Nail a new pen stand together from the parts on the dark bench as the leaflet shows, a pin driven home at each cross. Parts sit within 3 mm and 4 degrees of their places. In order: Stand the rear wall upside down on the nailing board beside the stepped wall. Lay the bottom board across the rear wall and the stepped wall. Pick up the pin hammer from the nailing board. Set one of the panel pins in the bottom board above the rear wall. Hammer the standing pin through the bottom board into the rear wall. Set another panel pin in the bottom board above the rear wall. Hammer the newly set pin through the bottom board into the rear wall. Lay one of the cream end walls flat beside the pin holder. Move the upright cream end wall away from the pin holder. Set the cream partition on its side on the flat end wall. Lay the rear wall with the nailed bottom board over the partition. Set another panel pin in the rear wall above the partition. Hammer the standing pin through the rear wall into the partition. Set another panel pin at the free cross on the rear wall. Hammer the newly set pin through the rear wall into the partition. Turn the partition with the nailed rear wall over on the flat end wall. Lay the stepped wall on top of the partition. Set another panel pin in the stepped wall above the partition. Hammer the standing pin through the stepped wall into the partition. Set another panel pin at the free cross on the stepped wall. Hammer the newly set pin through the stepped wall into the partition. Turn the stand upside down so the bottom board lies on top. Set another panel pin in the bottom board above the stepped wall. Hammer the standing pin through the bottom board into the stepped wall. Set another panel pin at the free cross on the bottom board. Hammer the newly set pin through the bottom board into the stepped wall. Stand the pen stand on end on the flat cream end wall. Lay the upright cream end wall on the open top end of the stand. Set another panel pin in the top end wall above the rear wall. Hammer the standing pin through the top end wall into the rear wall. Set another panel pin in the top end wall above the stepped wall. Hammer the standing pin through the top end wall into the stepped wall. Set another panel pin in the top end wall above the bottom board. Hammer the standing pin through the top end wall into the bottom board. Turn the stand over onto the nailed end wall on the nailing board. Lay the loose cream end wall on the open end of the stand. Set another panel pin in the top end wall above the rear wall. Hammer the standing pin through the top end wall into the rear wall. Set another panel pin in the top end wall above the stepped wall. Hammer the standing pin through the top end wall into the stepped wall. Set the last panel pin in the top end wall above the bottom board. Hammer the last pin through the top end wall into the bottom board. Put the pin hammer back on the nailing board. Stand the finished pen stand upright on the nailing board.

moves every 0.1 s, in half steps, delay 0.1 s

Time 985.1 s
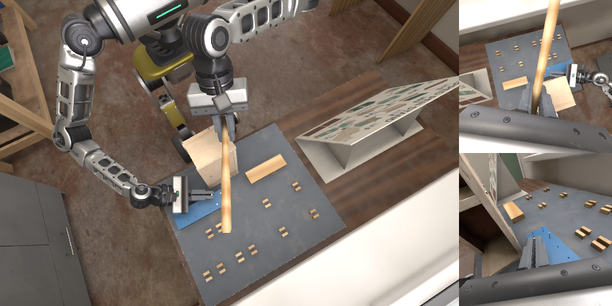C570 R475693283591540507507500400002e369661323 L491622302509590458400509498012e533592377

R500510500501500504490
R500508500
hold
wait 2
R500488500
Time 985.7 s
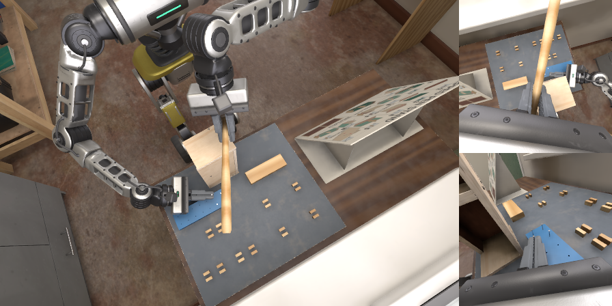C570 R475694283591541507507501400001e369661323 L491622302509590458400509498012e533592377

R500466500
R502440500498498502500
R500426500
R500412500500498500500
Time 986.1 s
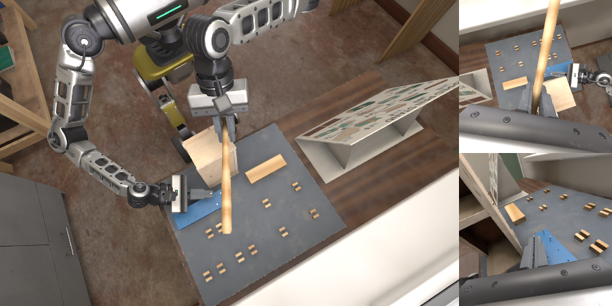C570 R475687283590542507508501400001e367657320 L492623302509590458400509498012e533592377

R498400500500496500500
R498392500500494500500
R500392500
R500392500500496500500
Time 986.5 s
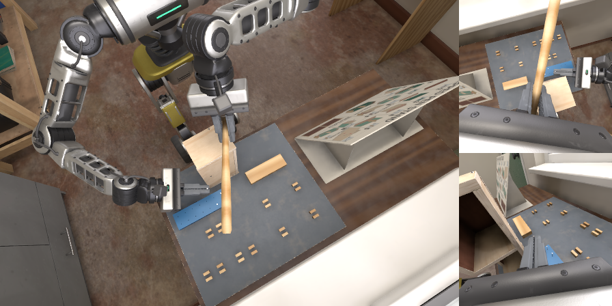C570 R475666283590542510511500401001e364649315 L491622302509590458400509498012e533592377

R500392502500494500500
R503394514500492500500
R506404529500492500500
R513434554500488498500
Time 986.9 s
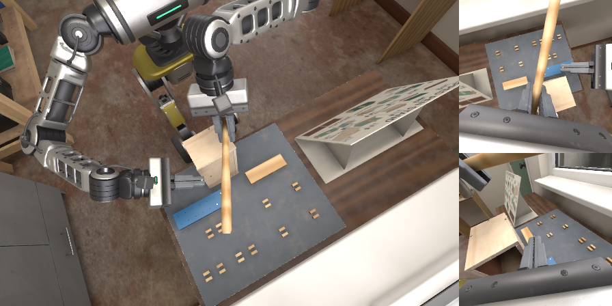C570 R475643284590542513514501401001e366641310 L491623302509590458400509498012e533592377

R519466576500484498500
R524490587502482500500
R521500585500484500500
R516506570500488500500
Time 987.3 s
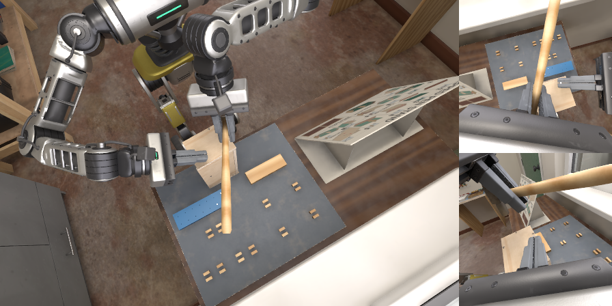C570 R479634298588542523525501403001e368639308 L491622302509590458400509498012e533592377

R512506551500490500500
R508504527
hold
hold
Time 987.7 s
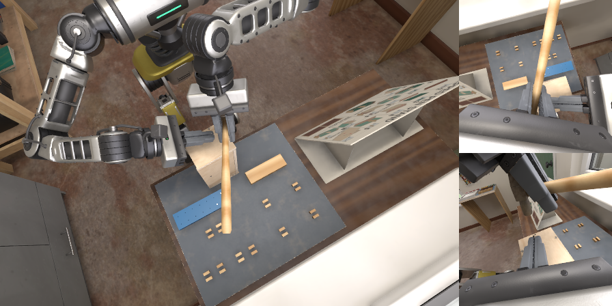C570 R482635310586542529531500405001e369640308 L491623302509590458400509498012e533592377

hold
hold
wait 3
R518504507 L500496500
R535508513 L502496500
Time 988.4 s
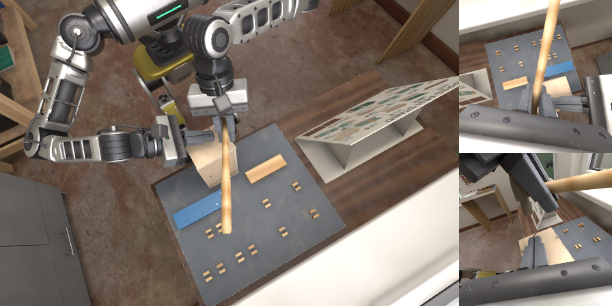C570 R482635310586542529531500405001e369640308 L491622302509590458400509498012e533592377

R542510516
R535512513
R520508508500500498500
hold
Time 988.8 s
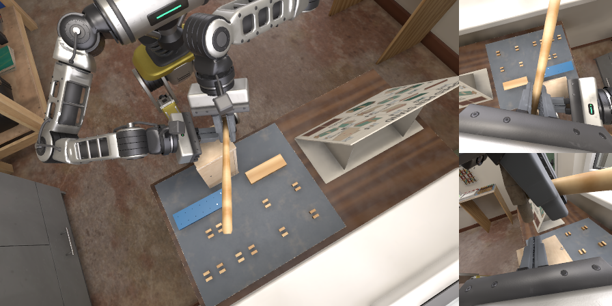C570 R490637313586542529532500405001e376642307 L492622302509590458400509498012e533592377

R500506500
R500510500
R500510500
hold
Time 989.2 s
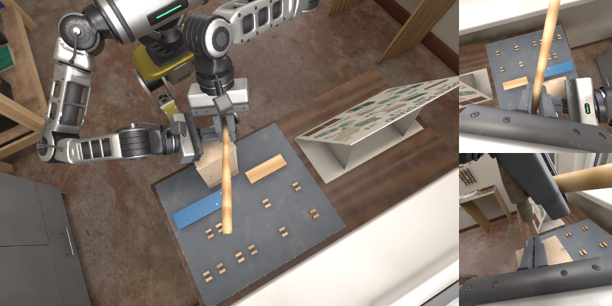C570 R490638313587541529531500405001e377643307 L492622302509590458400509498012e533592377

hold
L504566499
L504610499
R500508498 L498532500
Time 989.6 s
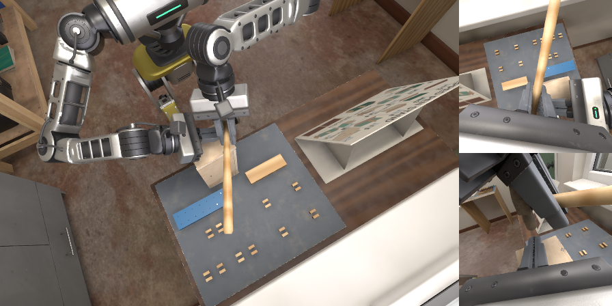C570 R490638313587541529531500405001e376643307 L492631302510590458400509498012e534594377

L492446500
L497494495
L506570499
L504524499
